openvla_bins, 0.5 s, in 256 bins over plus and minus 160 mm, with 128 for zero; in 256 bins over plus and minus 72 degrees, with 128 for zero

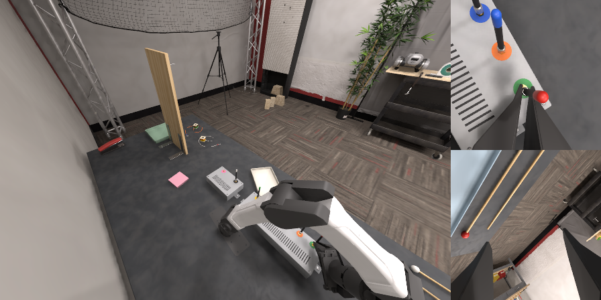R 600 390 281, 59 22 78, -15 -91 38, 75. L 310 318 529, 0 29 96, 100 -4 1, 8. Camera 656, 0 -77 -64

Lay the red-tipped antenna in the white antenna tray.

128 128 128 128 128 128 255 126 128 129 126 126 129 0
